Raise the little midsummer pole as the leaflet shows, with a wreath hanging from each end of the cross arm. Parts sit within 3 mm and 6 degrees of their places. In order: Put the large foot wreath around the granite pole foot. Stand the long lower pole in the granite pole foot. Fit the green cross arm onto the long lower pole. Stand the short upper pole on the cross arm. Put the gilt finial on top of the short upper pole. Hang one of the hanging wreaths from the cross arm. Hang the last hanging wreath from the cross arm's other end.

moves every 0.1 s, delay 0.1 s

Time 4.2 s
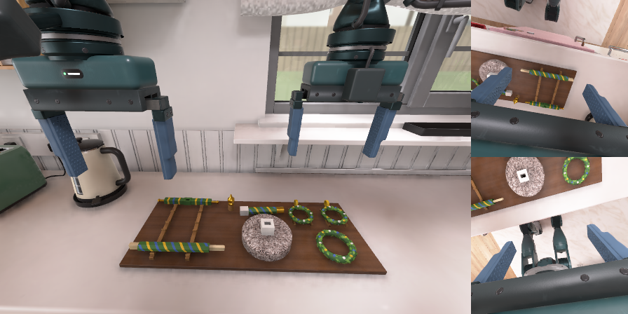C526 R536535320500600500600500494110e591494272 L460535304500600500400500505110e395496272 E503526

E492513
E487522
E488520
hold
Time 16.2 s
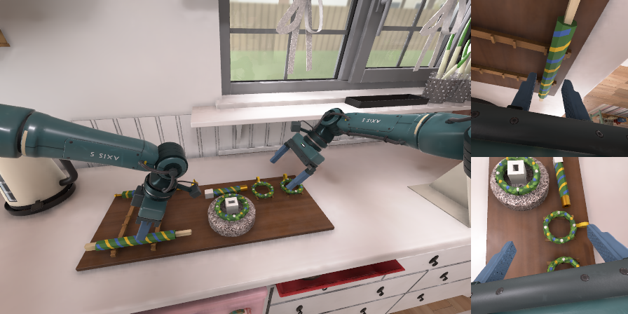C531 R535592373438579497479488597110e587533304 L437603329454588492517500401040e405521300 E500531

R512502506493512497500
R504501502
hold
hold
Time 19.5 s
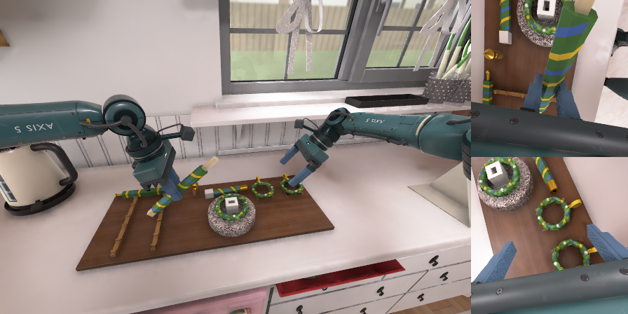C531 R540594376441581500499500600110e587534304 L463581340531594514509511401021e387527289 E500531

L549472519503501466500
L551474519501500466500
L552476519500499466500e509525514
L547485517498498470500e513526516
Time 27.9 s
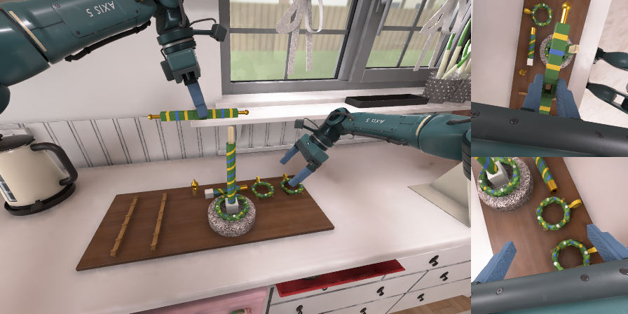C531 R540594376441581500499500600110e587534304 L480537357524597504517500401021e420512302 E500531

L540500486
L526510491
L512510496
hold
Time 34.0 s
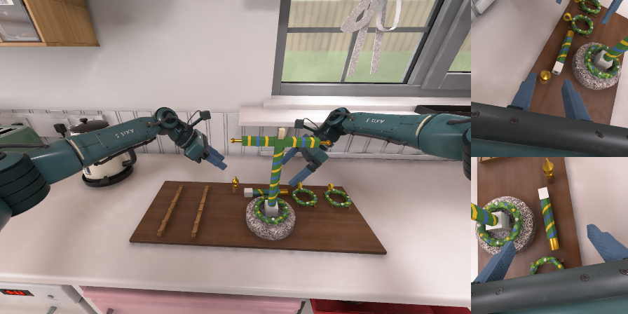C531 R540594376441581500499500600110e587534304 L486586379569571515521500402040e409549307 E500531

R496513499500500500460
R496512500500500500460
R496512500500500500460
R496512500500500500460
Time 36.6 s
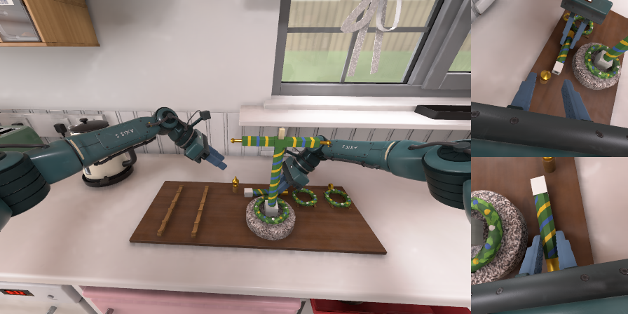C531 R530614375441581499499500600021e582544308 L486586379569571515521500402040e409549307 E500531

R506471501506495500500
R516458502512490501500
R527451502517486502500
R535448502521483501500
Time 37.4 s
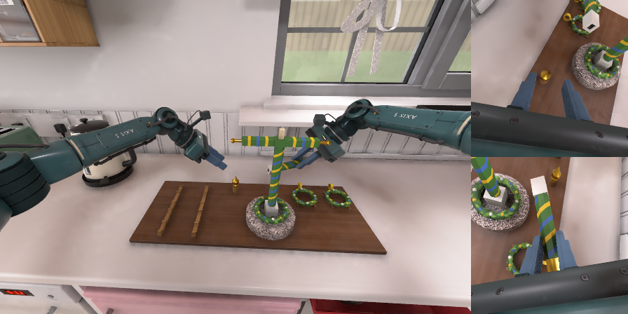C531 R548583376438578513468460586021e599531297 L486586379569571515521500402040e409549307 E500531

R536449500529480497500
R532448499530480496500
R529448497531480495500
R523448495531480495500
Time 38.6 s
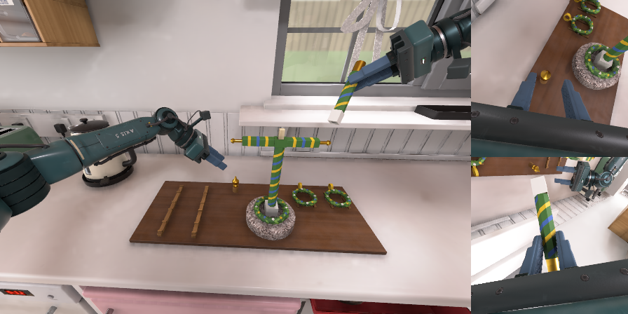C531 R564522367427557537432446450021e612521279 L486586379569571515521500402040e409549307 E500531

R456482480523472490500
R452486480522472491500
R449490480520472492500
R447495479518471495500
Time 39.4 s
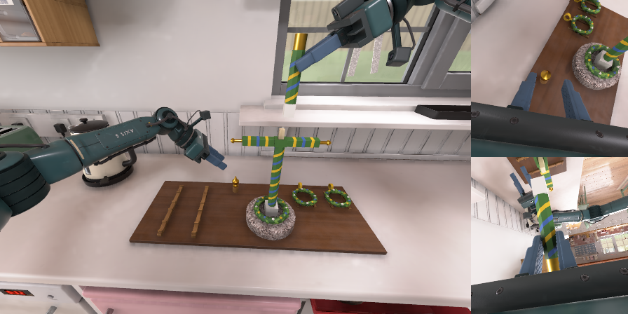C531 R526513351420559508490500401021e601517289 L486586379569571515521500402040e409549307 E500531

hold
R500500500
R500500500500500500500
R501501500
R504506499500499499500
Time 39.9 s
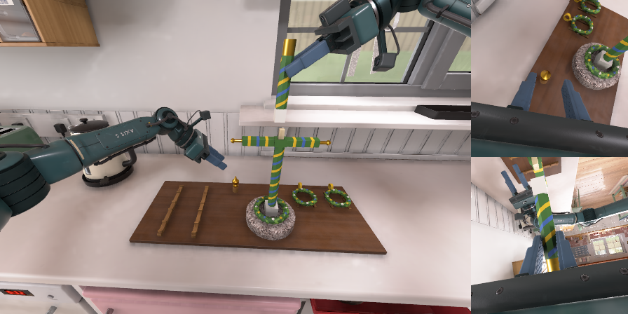C531 R522515350420559505494500400021e600518290 L486586379569571515521500402040e409549307 E500531

R507510499499499499500
R506512499
R503512500
R500513500
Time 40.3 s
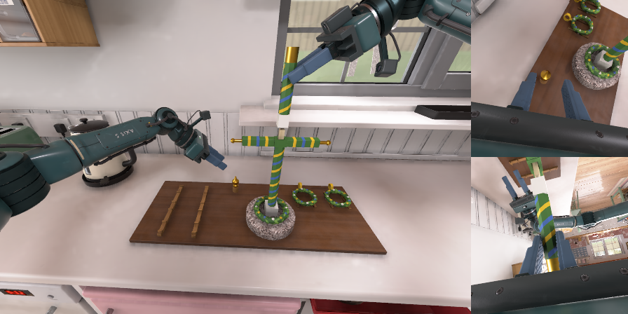C531 R524519349420560504495499400021e601519290 L486586379569571515521500402040e409549307 E500531

R500515500
R500513500
R500510500
hold
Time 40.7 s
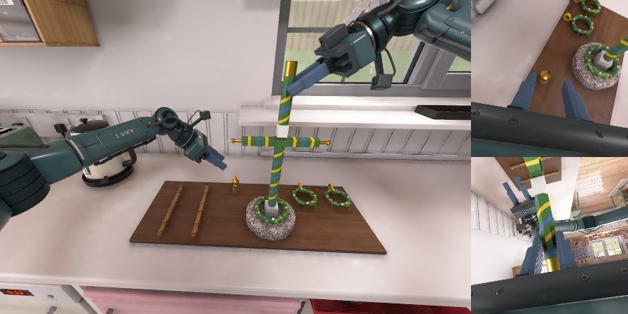C531 R524524349420560504495499400021e604522289 L486586379569571515521500402040e409549307 E500531

hold
hold
R500500500500499500513 L506512502500500500504
L513525504
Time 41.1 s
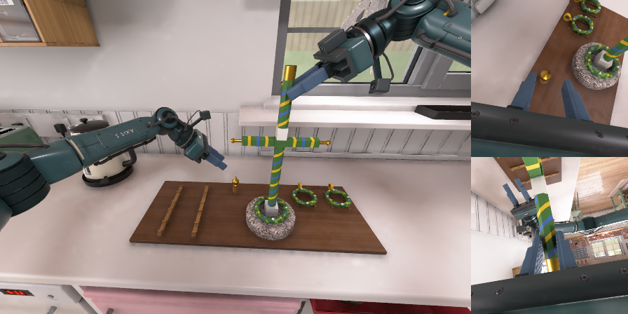C531 R524525349420560504495500400021e604523289 L486586379569571515521500402040e409549307 E500531

R500501500500500500500 L518535505
R502499500 L519537506
R510493499 L519533505
R519487500499501500500 L519526505
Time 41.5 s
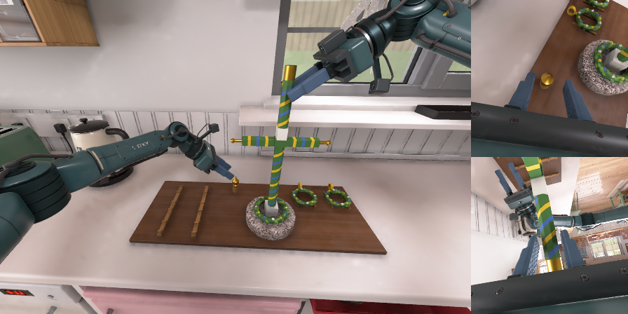C531 R524526349420560503496500400034e604523289 L492599381569571514521500402044e415555309 E500531

R530490501493508501500 L516518504
R538500503486516503500e517501483 L512513502
R541516505477523503500 L506507501
R539528506470526503500
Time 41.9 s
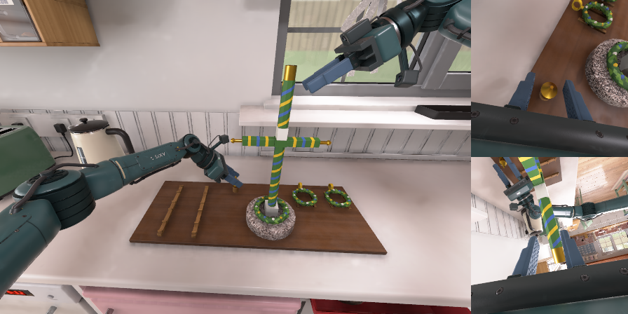C531 R536522349420559507484490402034e608523285 L499607382569571514521500402044e422560311 E500531

R535536507466527503500
R531538507465528503500
R528538506465528503500
R526537505465528503500
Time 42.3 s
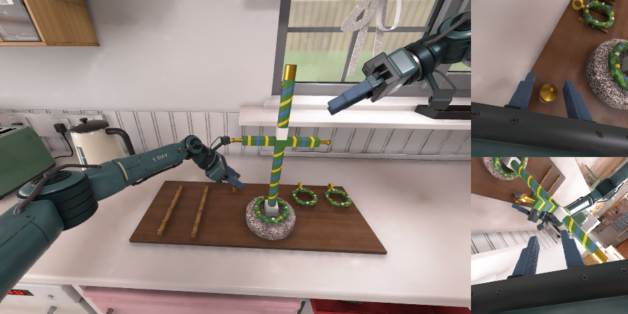C531 R550536352420559511452448430034e615527279 L500608382569571514521500402044e423560311 E500531

R525536505465528503500e507505492
R523536506465528503500e505503494
R523536506465529502500
R523537505465529502500
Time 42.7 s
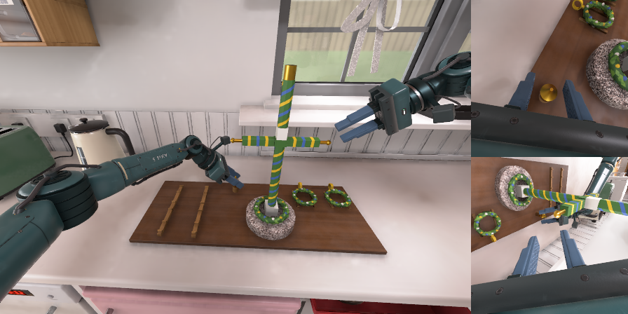C531 R561551354422561512438423487034e618531275 L499608382569571514521500402044e423560311 E500531

R522537505465529501500
R522538505466529501500
R522539506467530500500
R523540505467530499500
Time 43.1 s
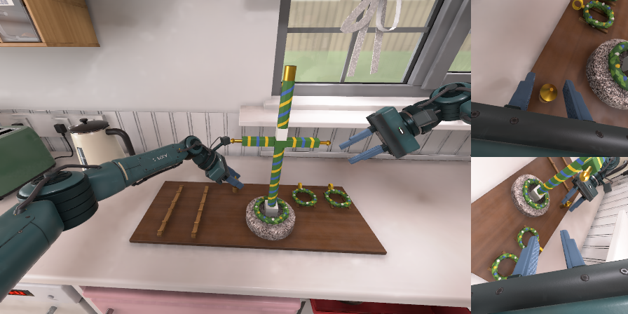C531 R570567356426566512447431550034e619533275 L499608382569571514521500402044e423560311 E500531

R524542505467530497500
R524543505468530495500
R524545505470529493500
R524545505473527491500e490508517
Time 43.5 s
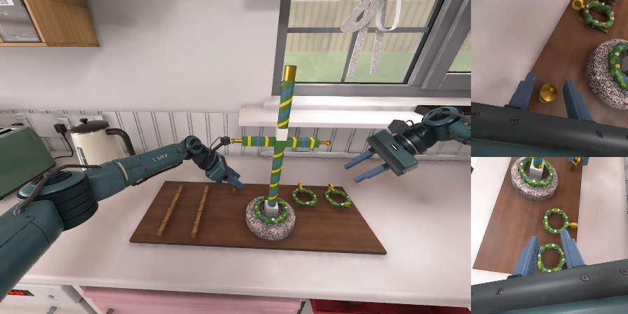C531 R580584358434574510478468592034e618535278 L499608382569571514521500402044e423560311 E500531

R521538504480519490500e490510517
R515528503487511492500e491509514
R508514501494505495500e496506507
Re499501502
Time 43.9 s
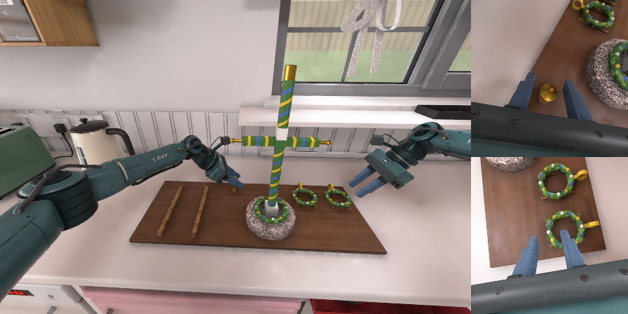C531 R589600359445584504504498600034e613538284 L499608382569571514521500402044e423560311 E500531

hold
hold
L495502499500501500500
L491503497
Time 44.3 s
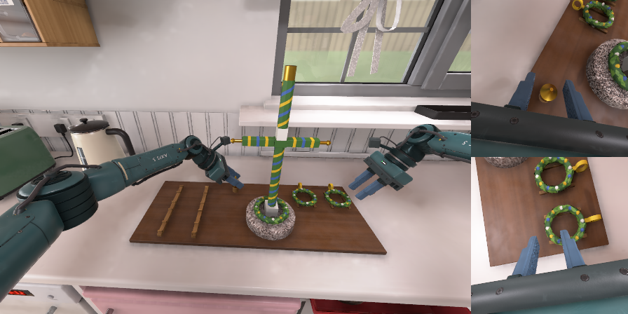C531 R589601359447585503506500600034e613539285 L499608382569571515521500402044e423560311 E500531

L492502498
hold
hold
hold
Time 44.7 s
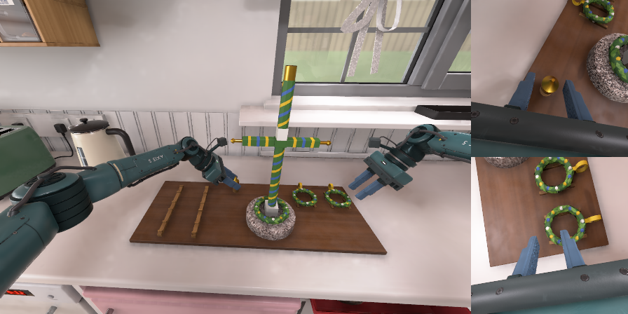C531 R589601359447585503506500600034e613538285 L497609382569571514520500402044e421561310 E500531

L500500500500500500460
L500500500500500500460
L500500500500500500462
hold
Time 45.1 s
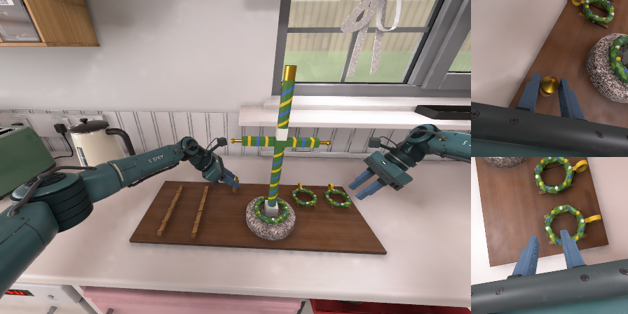C531 R589601359447585503506500600034e613538285 L497609382569571514520500402025e421561310 E500531

hold
hold
L500498500
L500488500
L500476500
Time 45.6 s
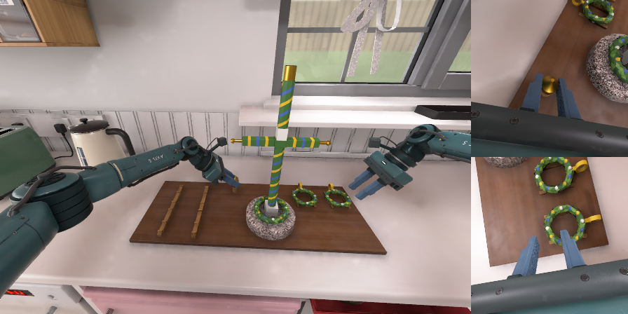C531 R589601359447585503506500600034e613538285 L497608381569571514520500402022e421561310 E500531

R500500500 L501463499
L502454497
L504445495
L506440493
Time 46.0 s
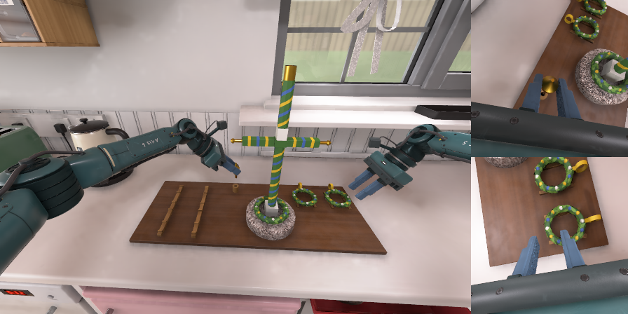C531 R589601359447585503506500600034e613539285 L497592381569571514520500402022e419553311 E500531

L508438491
L509438489e502465498
L509439488
L510439488
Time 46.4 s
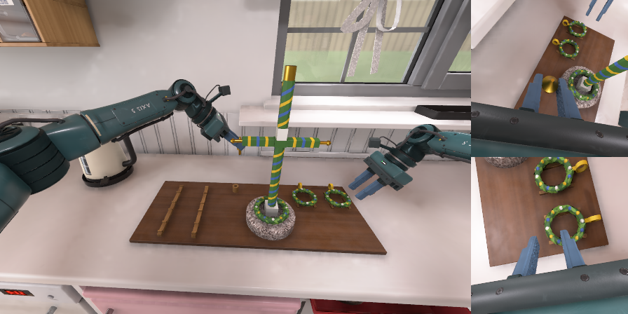C531 R589601359447585503506500600034e613539285 L501566377569571514520500402022e418540310 E500531

L511439487
L513440486
L514441485
L514441484
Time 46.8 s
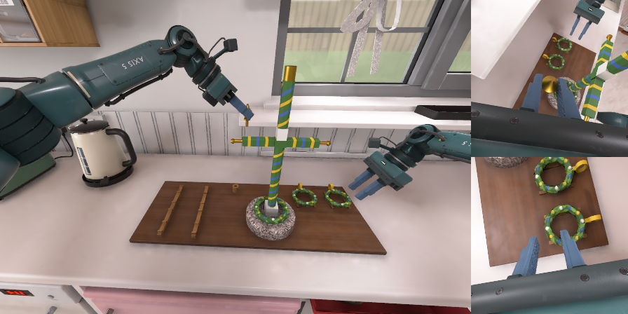C531 R589601359447585503506500600034e613539285 L506541372569571514520500402022e422527309 E500531

L515441483
L517442481
L519444479
L521446477
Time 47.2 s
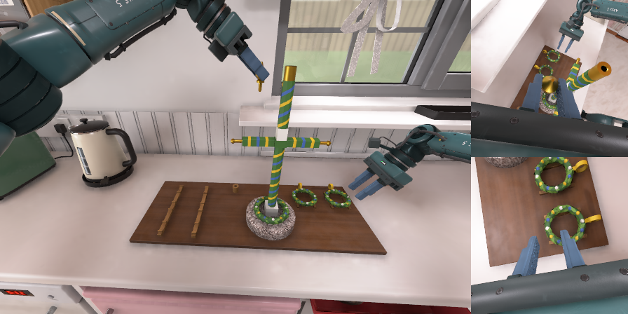C531 R589601359447585503506500600034e613539285 L512516364569571514520500402022e432514305 E500531

L524453473
L526463470500500501500
L522484475
L515503483
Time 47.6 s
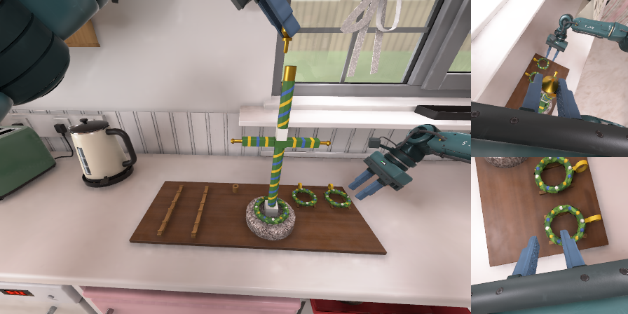C531 R589601359447585503506500600034e613539285 L522498353569571514520500402022e444503299 E500531

L506509493
L502505498
hold
hold
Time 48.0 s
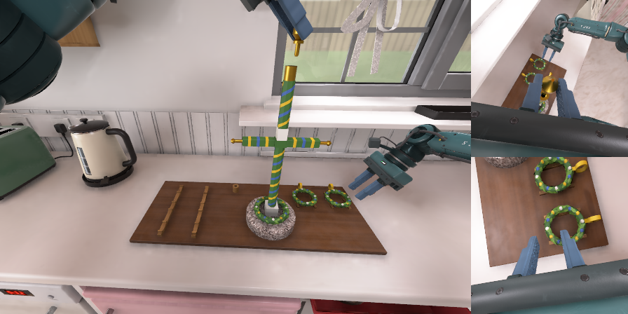C531 R589601359447585503506500600034e613539285 L525500350569571514520500402022e442503299 E500531

L496505500500500499500e490500500
L493510500
L493511500
L498511500
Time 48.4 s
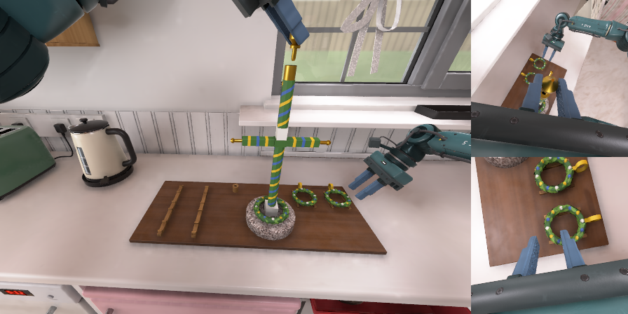C531 R589601359447585503506500600034e613538285 L523503350570570514520500402022e439503299 E500531

L500512501
L500513501
L499511501
L499508500
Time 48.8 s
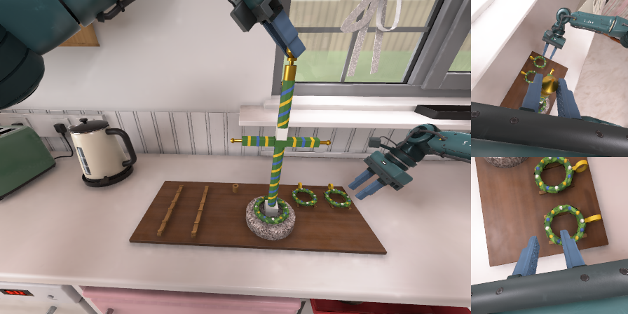C531 R589601359447585503506500600034e613538285 L523508350569570514520500402022e435505300 E500531

hold
L500501500
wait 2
R498507499500500500503 L501501500500500500522
R495513498
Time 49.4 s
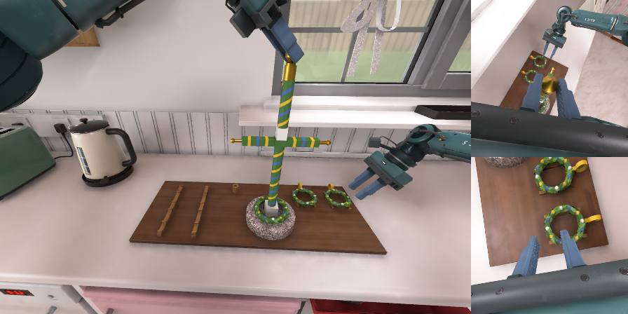C531 R589601359447585503506500600034e613538285 L523509350569570514520500402022e434506301 E500531

R493518498499500500500
R491518498 L499498500
R489519499 L492492499
R489518500 L485485497
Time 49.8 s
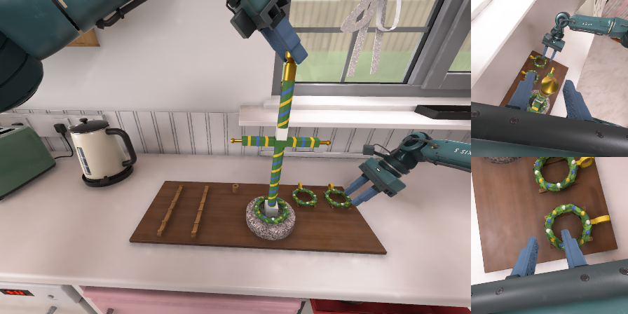C531 R587607359447585502506501600037e613541285 L523509350569571514520500402044e434506301 E500531

R490515500 L478480496
R492511501 L472479496
R496506500 L460483498
R499502500 L448489500
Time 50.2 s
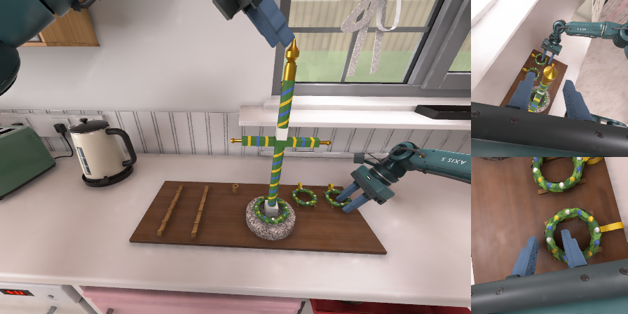C531 R583614359447585502506501600037e612543287 L514502349570570515521500402044e430504299 E500531

L442496503
L445501504
L457504504
L471503503
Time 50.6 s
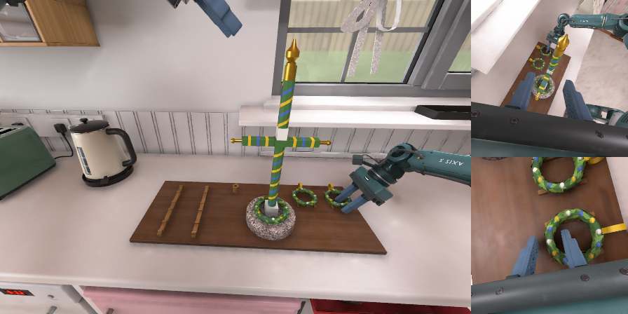C531 R582614359447585502506501600037e612543287 L492499349570570515521500402044e415506296 E500531

L485502501
hold
hold
hold
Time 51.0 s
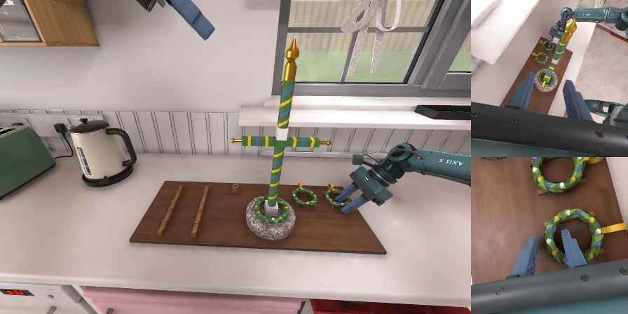C531 R582614359447585502506501600037e612543287 L484500350570570514520500402044e410508295 E500531

hold
R500500500500500500463
hold
hold
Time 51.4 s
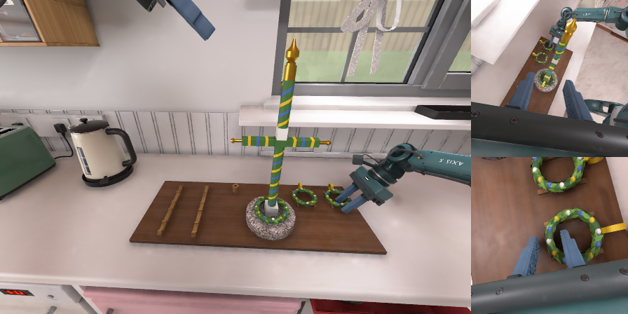C531 R582614359447585502506501600030e612543287 L484500350569570514520500402044e410508295 E500531

hold
hold
hold
R500498499
R501490494
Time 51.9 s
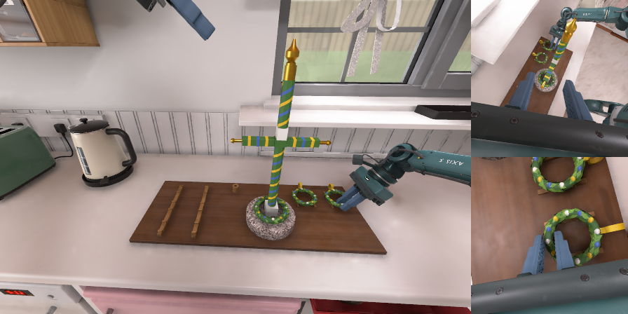C531 R583614359447585502506501600017e612543287 L484500350569570514520500402044e410508295 E500531

R499481487501500501500
R486478475504496505500 L500500500
R470479465509492510500
R457482461515492514500
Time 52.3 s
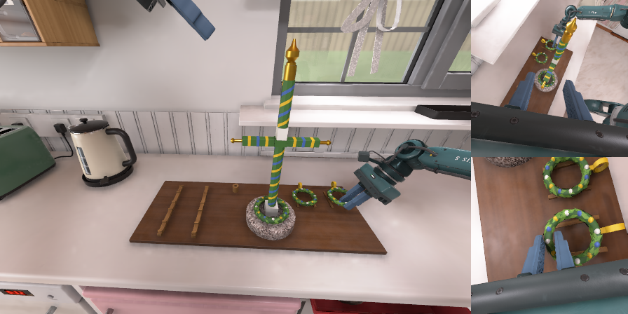C531 R580608353445583504504498600017e617540280 L484500350570570514520500402044e410508295 E500531

R452483463520494517500
R449483466523496518500
R447483469524499517500
R446483473524502516500
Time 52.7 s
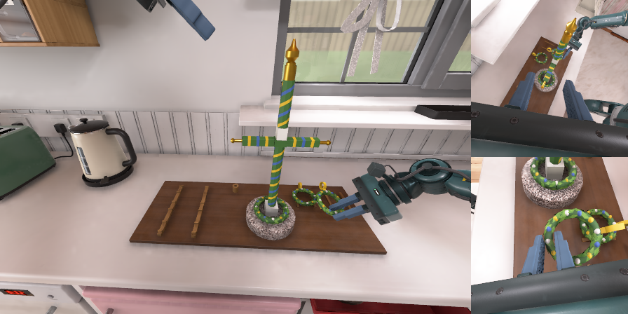C531 R561601338428567518498472596016e627544261 L484500350569570514520500402044e410508296 E500531

R445483475523504514500
R444483478521505512500
R444483482519505510500
R443483486518504507500
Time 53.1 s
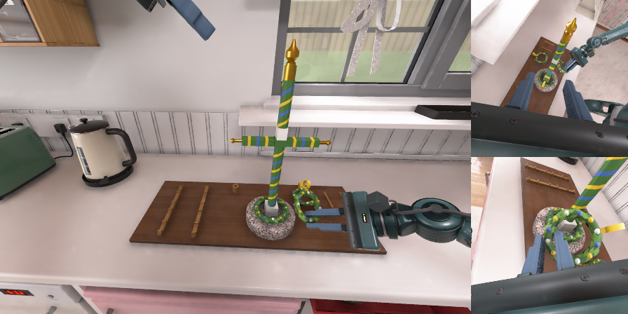C531 R538594328418542540510443581016e630549253 L484500350569570514520500402044e410508296 E500531

R442483490518504505500e486500543
R441481496519504502500e478499557
R442482501519504500500e466498567
R444482509521505496500e453492571
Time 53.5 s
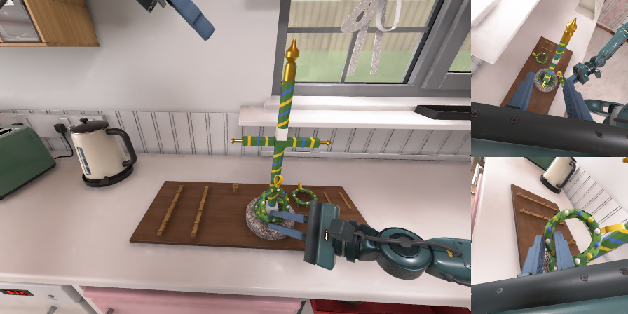C531 R514587324419523553519424563017e624549269 L484500350569571514520500402044e410508296 E500531

R446481517523506493500e441488569
R452481528524510491500e437488560
R461481538525514490500e436489548
R478484546523519488500e445490534
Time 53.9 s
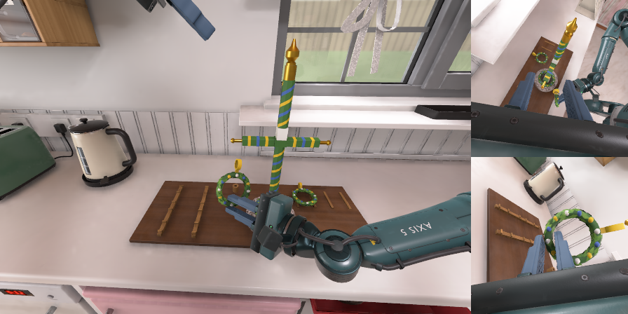C531 R491579331425511565516407534017e602545297 L484501350569571514521500402044e410508296 E500531

R494488548519521487500e457489522
R508493540514519489500
R515497528509514491500
R513501515504508495500
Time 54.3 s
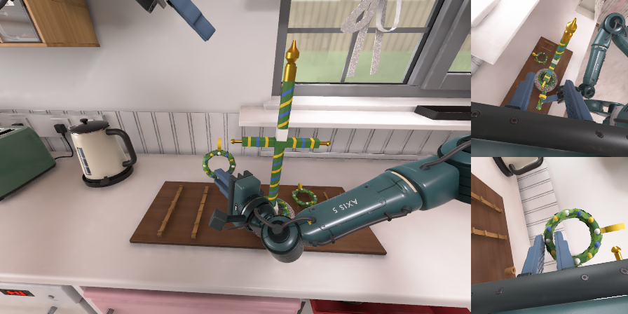C531 R486574349446501584504400503017e584541307 L484501350569570514520500402044e410508296 E500531

hold
hold
hold
R505501499499500500500
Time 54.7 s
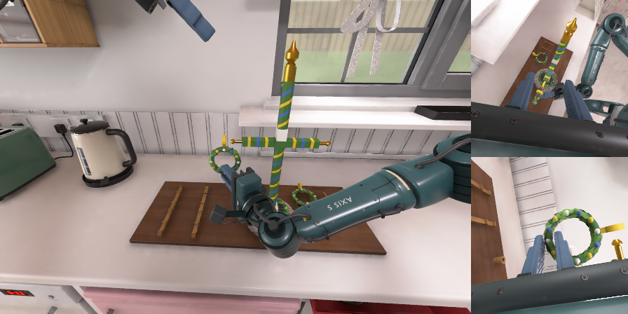C531 R490574353452500588500400500017e583541307 L484501350569570514520500402044e410508296 E500531

R509502497498499500500
R512501497
R512500499
R513500500
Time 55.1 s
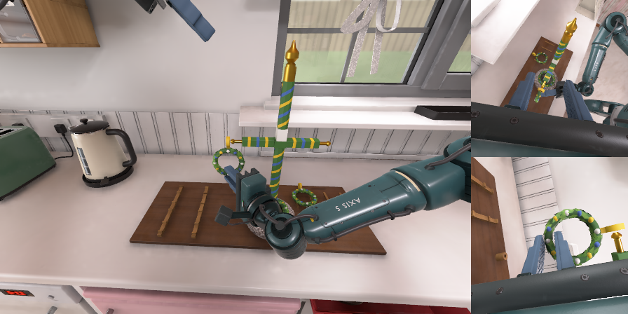C531 R493575352451501587500400502017e587541306 L484501350569570514520500402044e410508296 E500531

R512500500e510497494
R510502500
R505505500
hold
